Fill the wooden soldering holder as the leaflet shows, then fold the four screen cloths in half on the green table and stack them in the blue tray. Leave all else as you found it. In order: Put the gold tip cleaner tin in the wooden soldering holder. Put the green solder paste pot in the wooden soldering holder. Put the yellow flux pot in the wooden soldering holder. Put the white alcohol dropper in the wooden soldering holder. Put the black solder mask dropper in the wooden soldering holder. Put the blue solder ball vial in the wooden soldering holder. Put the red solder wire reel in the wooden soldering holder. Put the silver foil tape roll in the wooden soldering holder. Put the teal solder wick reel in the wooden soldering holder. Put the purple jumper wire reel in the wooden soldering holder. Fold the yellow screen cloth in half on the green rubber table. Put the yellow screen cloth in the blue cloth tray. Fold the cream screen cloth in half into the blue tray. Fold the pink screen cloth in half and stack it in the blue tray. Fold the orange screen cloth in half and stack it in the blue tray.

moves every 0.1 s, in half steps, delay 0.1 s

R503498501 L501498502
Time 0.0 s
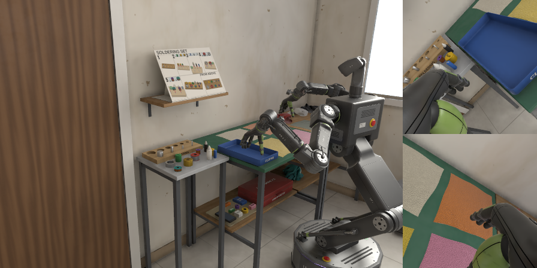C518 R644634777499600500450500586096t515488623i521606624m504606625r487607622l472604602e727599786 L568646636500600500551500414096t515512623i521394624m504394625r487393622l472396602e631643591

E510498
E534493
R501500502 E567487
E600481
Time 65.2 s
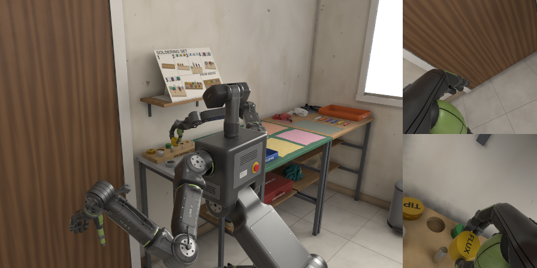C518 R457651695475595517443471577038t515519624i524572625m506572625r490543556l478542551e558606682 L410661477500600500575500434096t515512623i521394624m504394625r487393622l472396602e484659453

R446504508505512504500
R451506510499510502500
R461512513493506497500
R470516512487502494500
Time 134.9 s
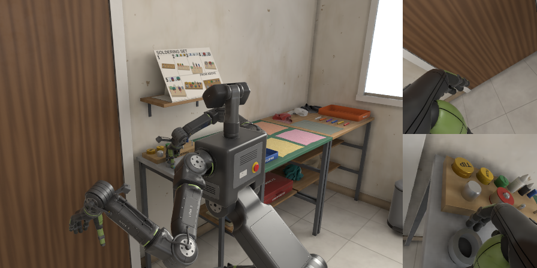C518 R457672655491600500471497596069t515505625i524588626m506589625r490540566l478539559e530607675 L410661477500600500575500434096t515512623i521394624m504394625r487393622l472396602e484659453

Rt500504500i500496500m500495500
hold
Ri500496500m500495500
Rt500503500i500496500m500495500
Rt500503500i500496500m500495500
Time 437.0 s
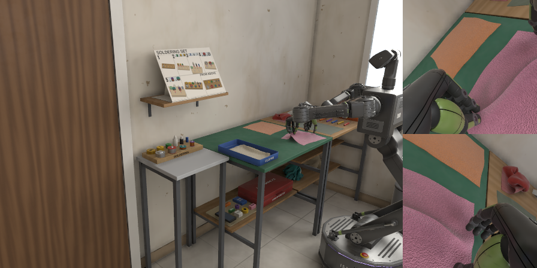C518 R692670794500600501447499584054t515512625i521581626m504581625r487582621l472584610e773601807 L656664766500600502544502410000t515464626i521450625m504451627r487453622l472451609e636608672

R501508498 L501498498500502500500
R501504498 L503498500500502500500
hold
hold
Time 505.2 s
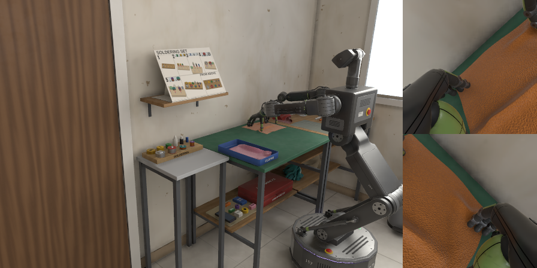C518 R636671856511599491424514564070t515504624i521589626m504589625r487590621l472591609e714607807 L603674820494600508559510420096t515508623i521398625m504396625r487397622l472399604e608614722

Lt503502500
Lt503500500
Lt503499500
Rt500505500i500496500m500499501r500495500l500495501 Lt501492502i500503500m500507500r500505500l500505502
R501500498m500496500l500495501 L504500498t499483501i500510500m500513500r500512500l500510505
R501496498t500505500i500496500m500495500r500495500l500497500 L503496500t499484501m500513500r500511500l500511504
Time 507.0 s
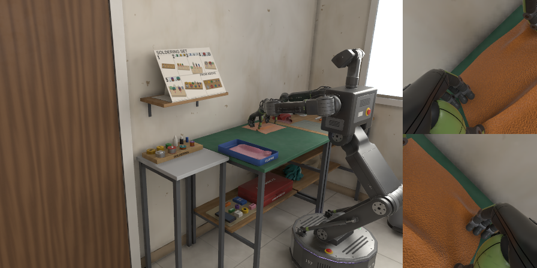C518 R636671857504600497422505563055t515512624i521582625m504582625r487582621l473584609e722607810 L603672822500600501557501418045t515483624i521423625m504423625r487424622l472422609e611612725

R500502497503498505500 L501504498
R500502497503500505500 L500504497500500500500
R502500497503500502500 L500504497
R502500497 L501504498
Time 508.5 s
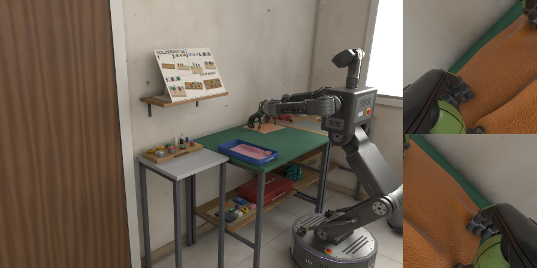C518 R635672857500600500422500562055t515512624i521582625m504582625r487582621l473584609e723608811 L603675822500600500556500417047t515484624i521423625m504422625r487422622l472420609e612613726

L500506497498500499500
hold
R500508497i500499500 L500508497t499501500
hold
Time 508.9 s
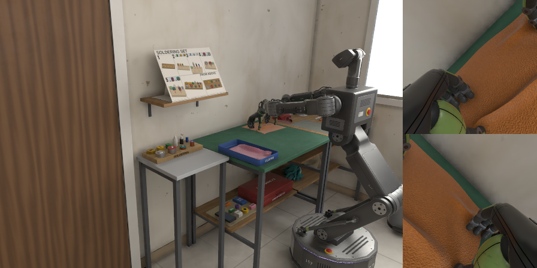C518 R636672857500600500422500562055t515512624i521582625m504582625r487582621l473584609e723608811 L603675822501600499556499417047t515484625i521422625m504422625r487422622l472420609e613613726

Rm500501501
Li501500500
Lm499501501
Rt501501500m500502501
Rt501502500i500501500
R504508495t501507500i500495500m500496501r500494500l500494500 L501508496t500495500i500505500m500505500r500505500l500504500
R505506494t500512500r500489500 L502508494
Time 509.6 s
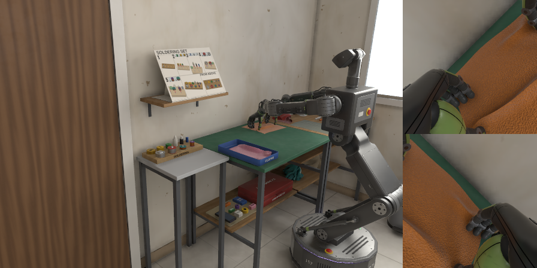C518 R635672857500600501422499562055t515511624i521581625m504581625r487582621l473584609e723608811 L603675822501600499556499417047t515484625i521423625m504423626r487422622l472420609e613613726

R508506493i500495500m500495500r500495500l500494500 L503508492i500505500m500506500r500506500l500504500
R509506492t500504500i500495500m500499500r500495500l500494500 L503508490t500494500i500505500m500501500r500505500l500505500
R510506490497500498500t500503500i500495500 L504508488
R512506489t500503499i500498499m500497499r500499500l500499500 L506508487t500497499i499500500r500502500l500504500
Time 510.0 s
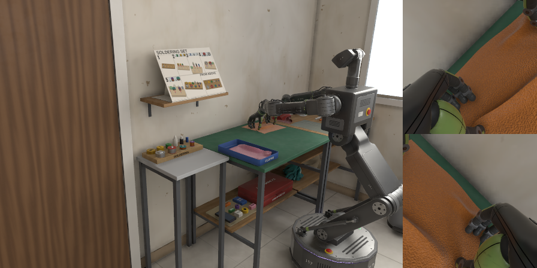C518 R636672856500600501422499562043t515521624i521574625m504583626r487573621l472575609e725608811 L603675822500600500556500417040t515481625i521430625m504421626r487430622l472427609e612613725

R512506489t501509498i500497499m501493499r500499500l500500501 L504506488t501492498i500503499m500506499r500502500l500503500
R510506490t501514497i500494499m501490499 L506506489t501487497i500506499m500509499
R510506490t501513497i500494499l500499500 L506506489t501484496i500508498m500510498
Rt501509498i500495499m500490499r500499500l500498499 L506506489r500501500l501501500
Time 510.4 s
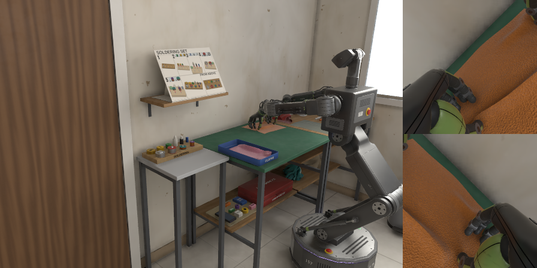C518 R637672855500600500422499562028t516533622i521568624m504582625r487572621l472574610e727607812 L604675821500600500556500417026t516470623i521435624m504422626r487432622l472430609e611613724

Rt500505499i500496500m500490499r500498500l500497499 L503506492t500493498i500504499m500508499r500502500l501502500
Rt500502500r500497500l500497500 Li500503500r500503500l500503500
Rt500499501m500493500r500497500l500497500 Lt500499500
Rt499496501i500501500r500497500l500497500 Lt500501501m500506499r500502500l500502500
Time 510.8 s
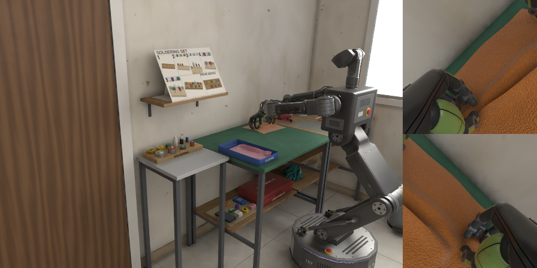C518 R637672855500600500421500562018t516538621i521564624m504578625r487569621l472570609e727607812 L604675820500600500556500417012t516461620i521440623m504426625r487435622l472433609e611614724

Rt499495502r500497500 Lt500504502i500499501m500505500r500502500l500502500
Rt499494502i500502501 Lt500506502i500498501
Rt500495502i500502501m500495500l500499500 Lt499506502i500498501r500502500l500502500
Rt500496501 Lt499505502i500498501
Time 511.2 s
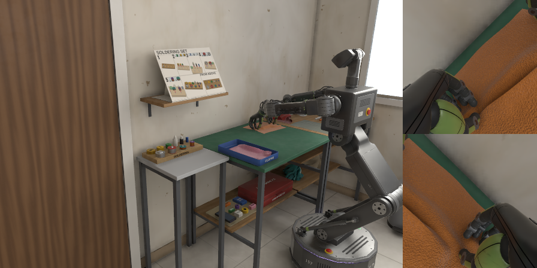C518 R637672855500600500421500562026t515531624i521566625m504577625r488566621l472568609e727607812 L604675820500600500556500417018t516466622i521439625m504427625r488438622l472436609e611614724

Ri500501500 Lt499505502i500498501
Rt500498500r500499500l500499500
Rt500498500i500501500 L502506494497500498500r500501500l500501500
R504502498492504488500t500496501i500503501m500497500r500502500l500502500 L501504496489498494500t500507501i500496500m500501500r500498500l500498500
R500500500485506480500t500491501i500507501m500499500r500509500l500508501 L500500500482494488500t500512501i500491500m500497500r500491500l500491500
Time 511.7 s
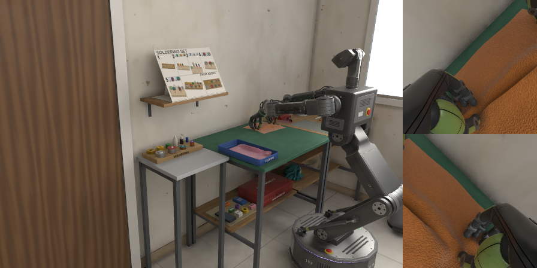C518 R638672855500600500422501562029t515529624i521567625m504577625r488565621l472567609e725607812 L604675820501600498556498417017t515466623i521438625m504430625r488438622l472436609e612613725

R499498502482504478500t500488500i500510500m500501500r500511500l501511500 L499498502478496485500t500513501i500488500m500495500r500490500l500487500
R500498500483502479500t500490500i500509500r500510500l501510500 L497498500478498485500t500510501i500489501m500495501r500490500l500489500
R501498498488500483500i500508500m500501500 L497498500482500488500i500489501m500495501r500494500
R502500497493500489500i500507500m499501500 L497498500487500490500i500489501m500495501
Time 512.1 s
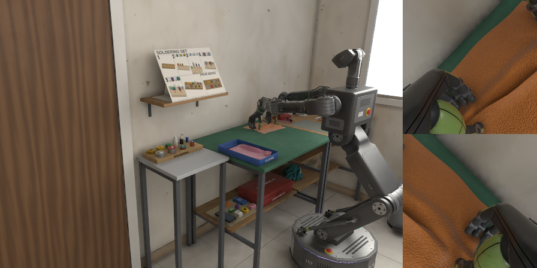C518 R637671855516598487425520563046t515516625i521576625m504579625r487578621l473580609e712607806 L604674820512598482557478421037t515481625i521430624m504428624r487426622l472422610e622611734

L500500500494500495500i500489501m500494501
Ri500505500 Li500490502
R504502498498502499500i501505500 Li501490502m501495502
Rm500499501 Li501489501
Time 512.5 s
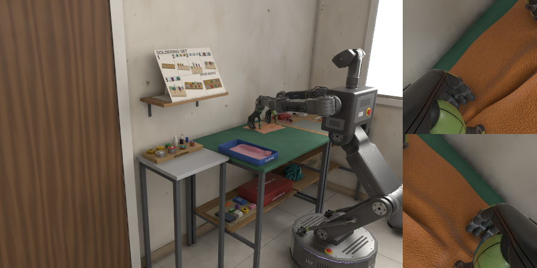C518 R637671855517598486425522562049t515515625i521578625m504580625r487578621l473581609e710607804 L604674820515597480556475421041t515482625i520428625m504425625r487425622l472422609e626610736

Rm500498501
R502504497 Li501489500m500496501
R505504494m500498500 L501502496i501489501
R508502493i500501501m500498500 L502502494
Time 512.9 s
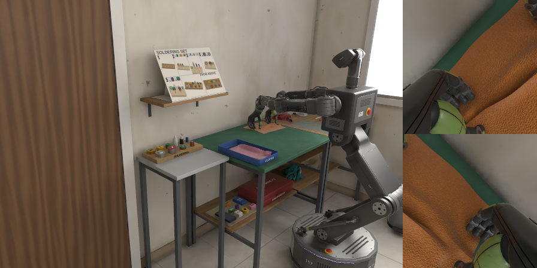C518 R637670855517598486425522563050t515515625i521580625m504579626r487578621l473581609e710607805 L604673820514597480556475421042t515482625i521426625m504425625r487425622l472422609e625610736

R510502490 L505502494
R512502489m500497500 L506502492i500490501
R513502487i500497500m500500499 L507502491m499498501
R513502487i500494500m500501500 L507502491498500499500i500493500
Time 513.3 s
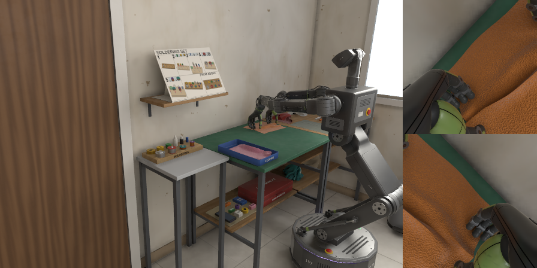C518 R639670854517598486425522563051t515515625i521585626m504577626r487578621l473581609e715606807 L605673820514597480556475421045t515482625i521422626m504421626r487425622l472422609e622610734

R512502489i500493500 L507502491i501494500m499501500
R510500490i500493499 L507502491i501496500m500503500
R506500492 Li501498500m500504500
R504498495498498499500i499495500 Li501501500m500503499
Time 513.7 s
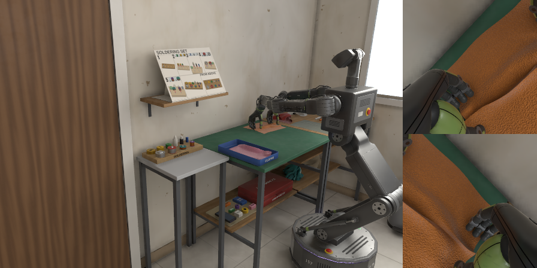C518 R640670852517597486426522563048t515515625i521578625m504578626r487578621l473581609e717606809 L605673819514597480557475421047t515482625i521418626m504422626r487425622l472422609e620610733

Ri500499500 Li501502500
Ri500502501 Li501504500
Rt500505500i500495500m500495500r500495500l500497500 Li500505500
R501496496i500495500l500496500 L505494494500502500500i500506500
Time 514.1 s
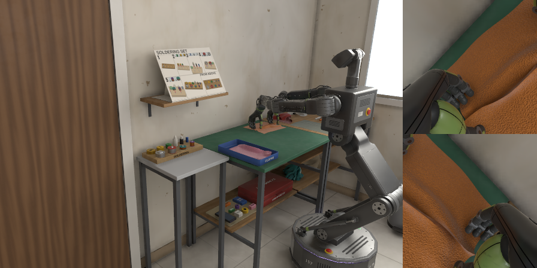C518 R640670852518597485425523562048t515515625i521577626m504579626r487578621l473580609e717606809 L605673819514597480557475421046t515482625i521419626m503424625r487425622l472422609e620610733

R501494496t500505500i500494500m500494500r500495500 L505486494502502501500i500506500
R502492497502500501500t500505500i500497500m500495500r500496500l500496500 L502476494
R502494497505500504500t500502500m500499500r500493500l500492500 L505472491502500501500
R502498497507500508500t500507498i500495499m500498499r500493500l500491500 L510474487
